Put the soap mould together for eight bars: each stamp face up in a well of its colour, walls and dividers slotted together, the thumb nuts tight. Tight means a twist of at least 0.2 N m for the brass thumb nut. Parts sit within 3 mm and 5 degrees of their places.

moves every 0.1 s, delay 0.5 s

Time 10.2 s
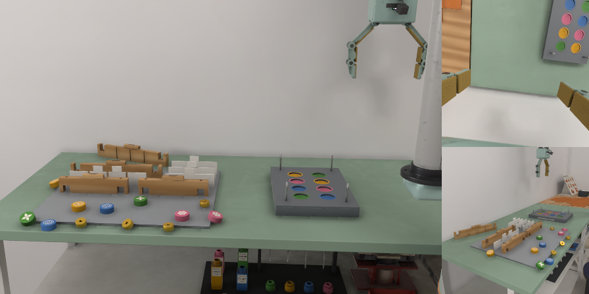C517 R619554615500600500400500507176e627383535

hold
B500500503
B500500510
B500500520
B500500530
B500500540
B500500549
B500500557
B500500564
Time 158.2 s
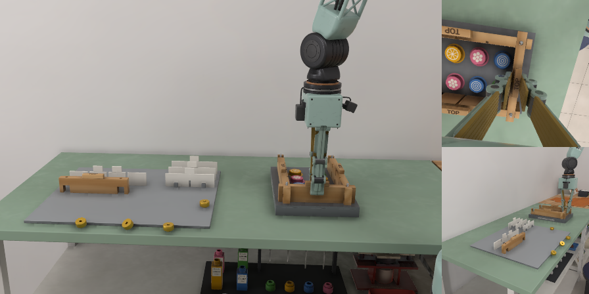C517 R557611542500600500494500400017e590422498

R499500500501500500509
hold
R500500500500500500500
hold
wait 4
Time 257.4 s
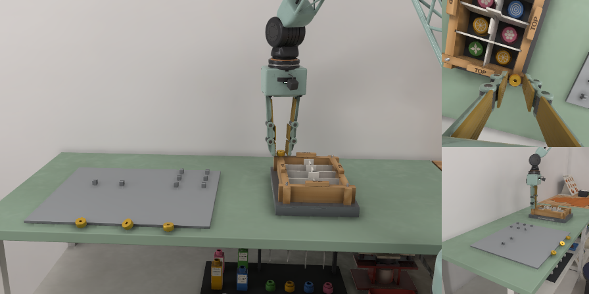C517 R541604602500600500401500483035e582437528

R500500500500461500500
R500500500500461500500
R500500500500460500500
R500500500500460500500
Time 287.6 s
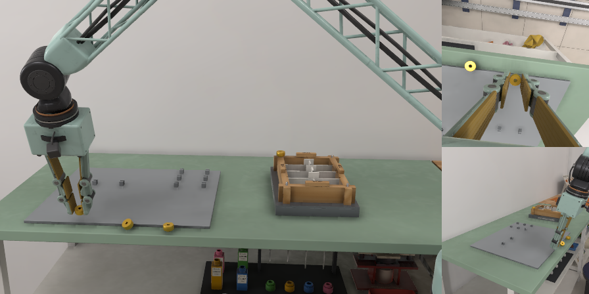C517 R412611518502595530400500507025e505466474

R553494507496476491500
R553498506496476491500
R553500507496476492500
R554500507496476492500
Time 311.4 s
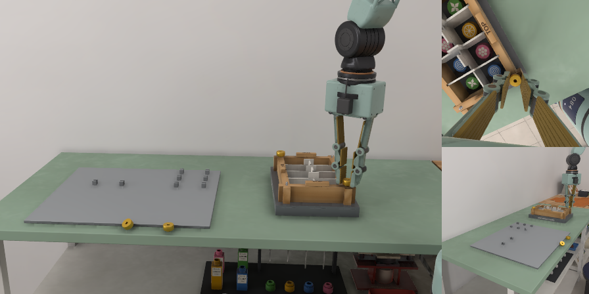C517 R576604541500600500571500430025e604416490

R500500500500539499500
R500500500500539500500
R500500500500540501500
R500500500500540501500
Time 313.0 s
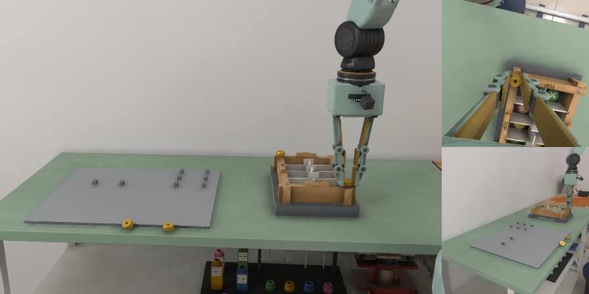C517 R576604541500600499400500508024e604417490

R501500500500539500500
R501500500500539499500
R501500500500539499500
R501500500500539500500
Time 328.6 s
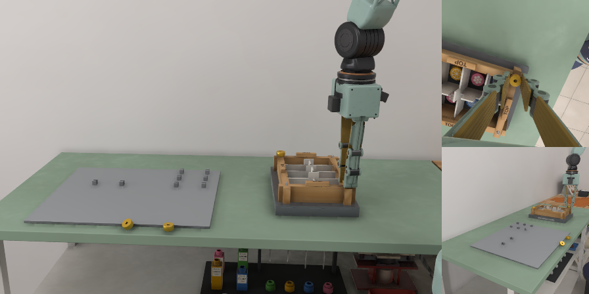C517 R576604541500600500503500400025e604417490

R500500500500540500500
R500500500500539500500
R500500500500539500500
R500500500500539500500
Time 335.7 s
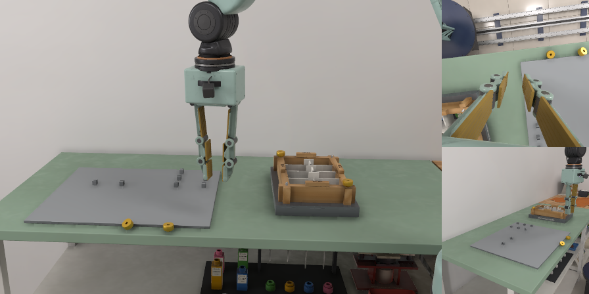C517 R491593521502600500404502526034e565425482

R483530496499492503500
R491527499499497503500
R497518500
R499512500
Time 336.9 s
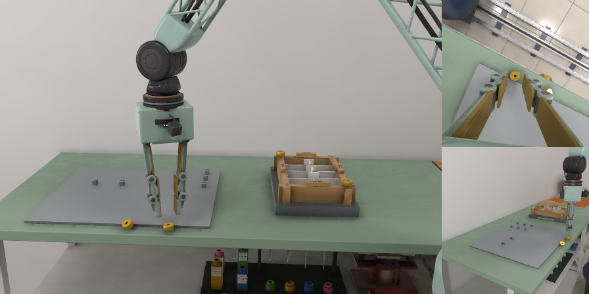C517 R464613515500600500404500473034e538441486

hold
hold
R500502498503504500500
R500504495506508500500
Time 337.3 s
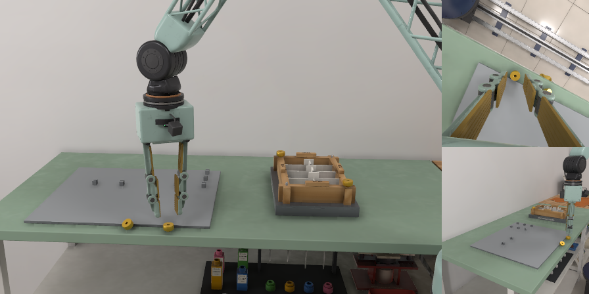C517 R464613515500600500404500472042e538441485

R500505494508511500500
R501506495510513500500
R500507497511514501500
R500508499511513502500
R500511501508510502500
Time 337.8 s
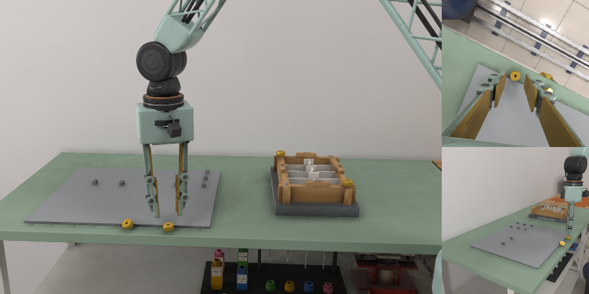C517 R464613515500600502403501476042e538441485

R500512502505507501500
R500511503503503501500
R500508502
R500504501
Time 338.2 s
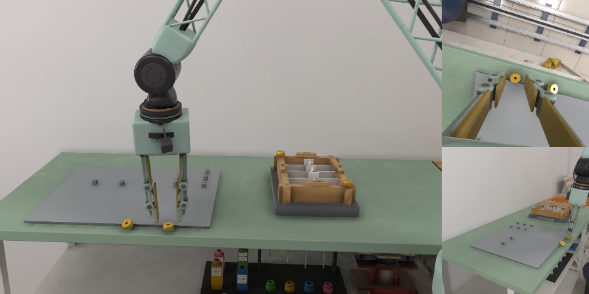C517 R465616513501599516400502496042e535441478

hold
hold
R500500500500500500460
R500500500500500500460
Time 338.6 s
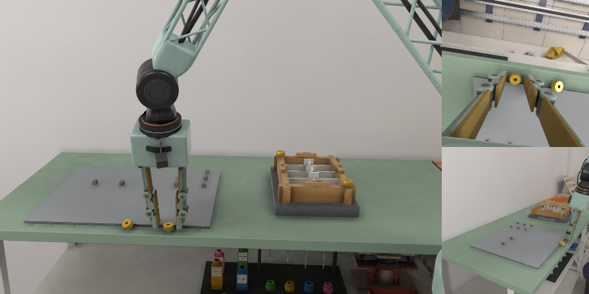C517 R464621514501597523400500505042e531443476

R500500500500500500460
hold
R500500500500500500467
hold
hold
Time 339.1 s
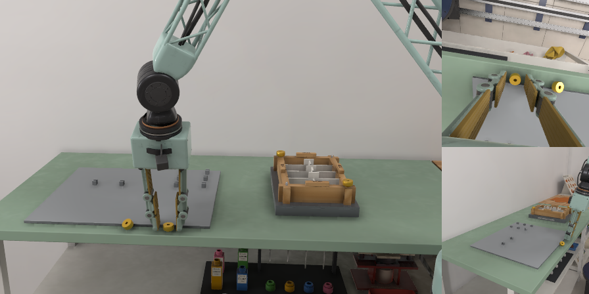C517 R464622514501597523400500505042e531444476

hold
R500495500
R500488500
R501479500
R501472500500499499500
R505463502499493498500
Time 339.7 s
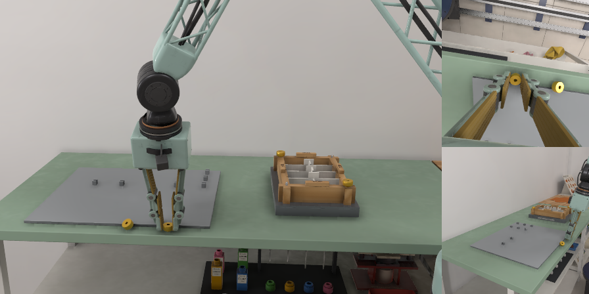C517 R464622514501597523400500505024e531444476

R510459504498485496500
R518463507497478495500
R523471509496474494500
R528479512496473494500
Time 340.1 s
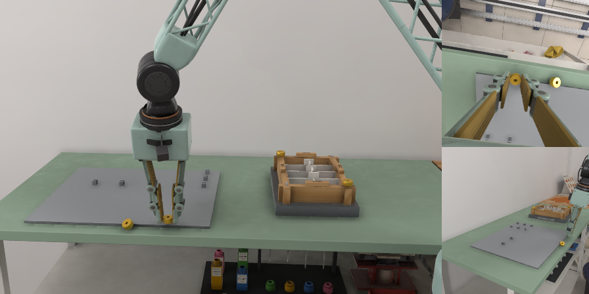C517 R465615514500597523400499504024e534441475

R532484513497473494500
R535489514497472494500
R536493514497472494500
R535497514497473494500
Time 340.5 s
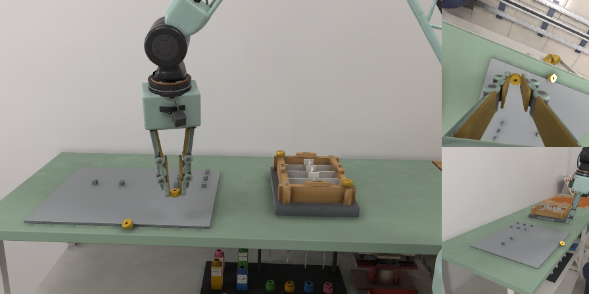C517 R470599516499598520403504478024e547432474

R536499514497473495500
R537500514497472495500
R537500514497472496500
R536500514497472496500
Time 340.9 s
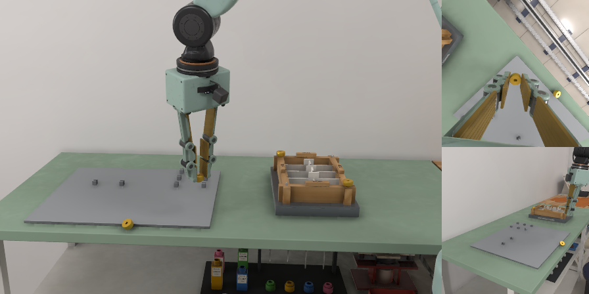C517 R484592522499599515421508439024e561426476

R535501514497472497500
R535501513498473497500
R535501514498473497500
R535501513498473497500
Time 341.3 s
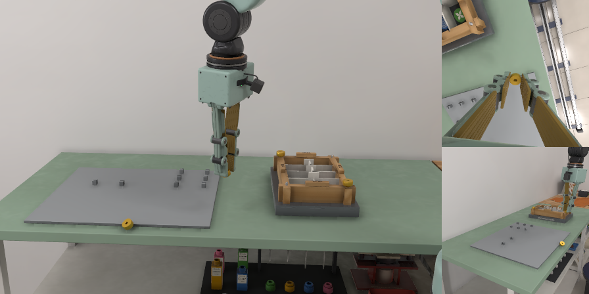C517 R500592528499600509454508411024e571423480

R535503514498475498500
R538505514498478498500
R535509514499484498500
R527513510500492498500
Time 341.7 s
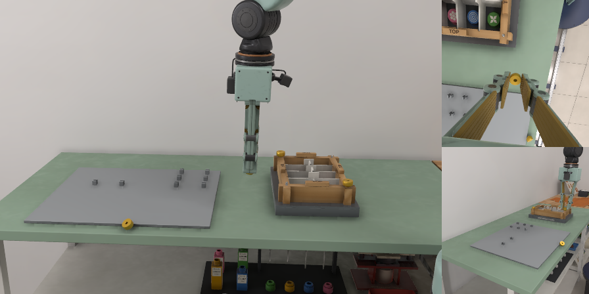C517 R516592534498600504495504400024e580420483

R516515506501497498500
R506513503
R501508500
hold
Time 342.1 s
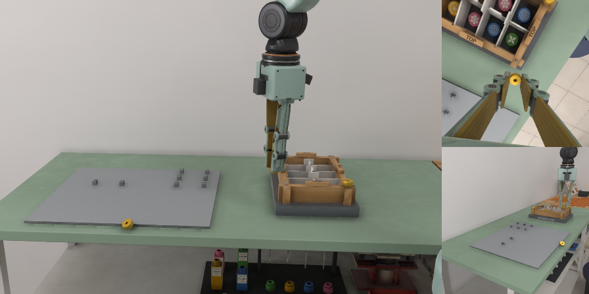C517 R532594540498600500531500405024e587419487

hold
R500500500
hold
R500501500
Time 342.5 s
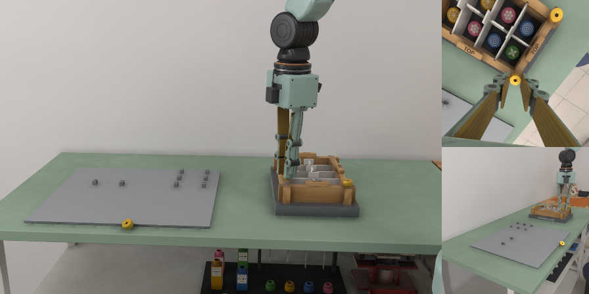C517 R538600543499600500536500407024e587420491

R500501500
R500502500
R500504500
R500505500
R500505500
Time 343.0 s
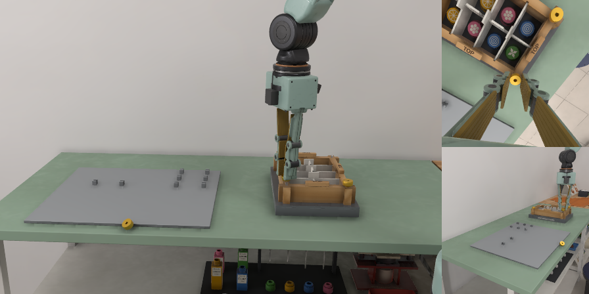C517 R538600543500600500536500407024e586420492

R500499500
hold
hold
hold
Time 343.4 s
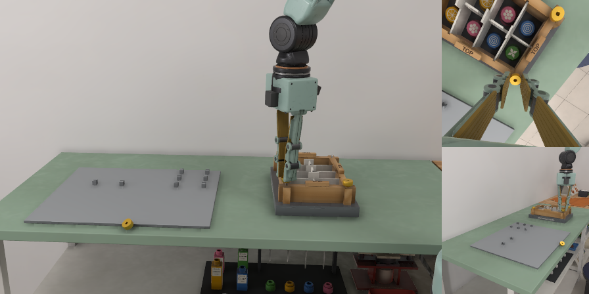C517 R538601543500600500536500407024e586421492

hold
R500500500
R500501500499501500500
R500501500499510500500
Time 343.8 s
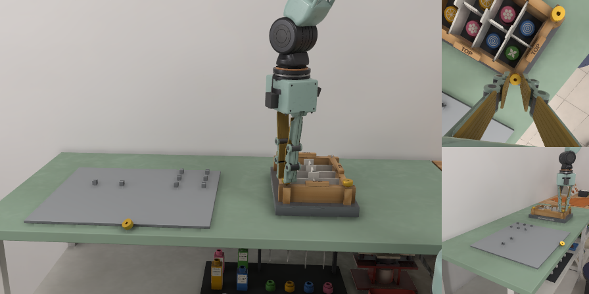C517 R538602543500600500536500407024e585421493

R500502500500521500500
R500503500500526500500
R500503500500527500500
R500503500500527500500
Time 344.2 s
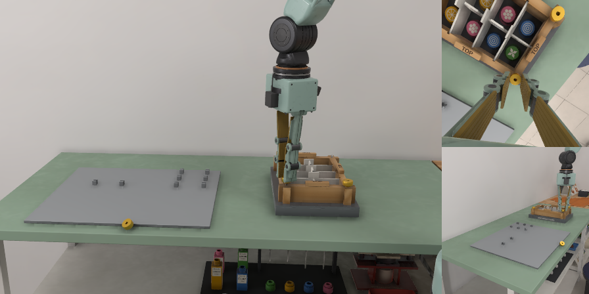C517 R538602543500600500535500406024e586421493

R500503499500527500500
R500502499500527500500
R500502499499527500500
R500502499499527500500
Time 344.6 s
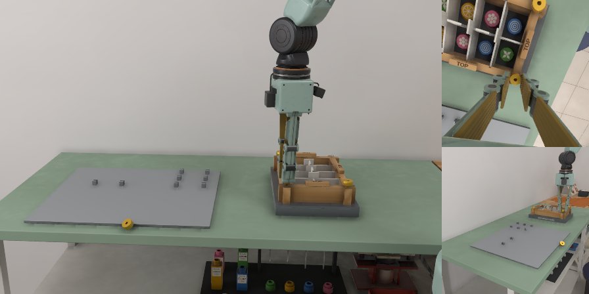C517 R538602543499600500505500400024e585421493

R500503499500527500500
R500503499500527500500
R500502499499527500500
R499502499499527500500
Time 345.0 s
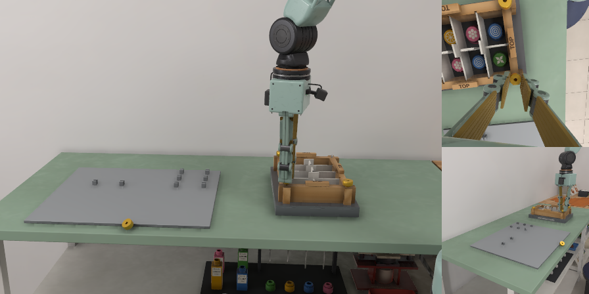C517 R538602543500600500464500407024e585421493

R499502499500527500500
R499503499500527501500
R499503499499518501500
hold
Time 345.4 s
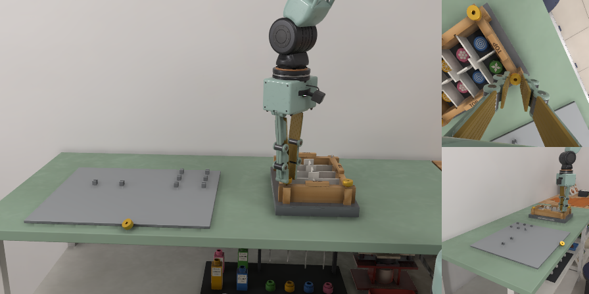C517 R538602543500600501429500429024e585421493

R499502499500501500500
hold
hold
R499502499499516501500
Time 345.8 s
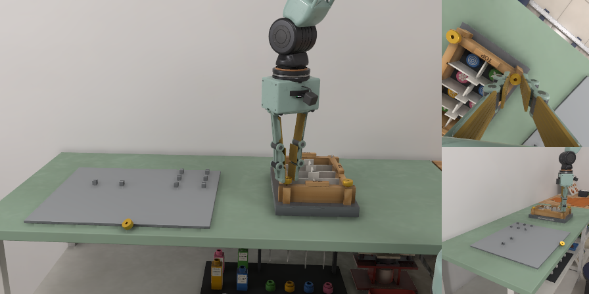C517 R538602543500600501407500463024e585421493

R499502499499533501500
R499502499500539500500
R499502498500540500500
R499502498499540501500
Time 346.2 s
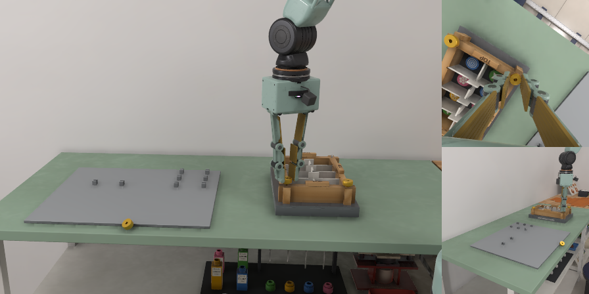C517 R538602543500600501406501465024e585421493

R499502499499539502500
R498502499499539501500
R498502499500540500500
R498502499500540500500
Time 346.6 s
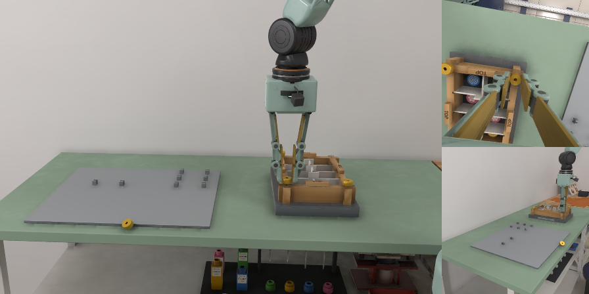C517 R538602543501600501401501512024e585421493

R498502499500539501500
R498502499499539502500
R498502499500540502500
R498502500500540501500
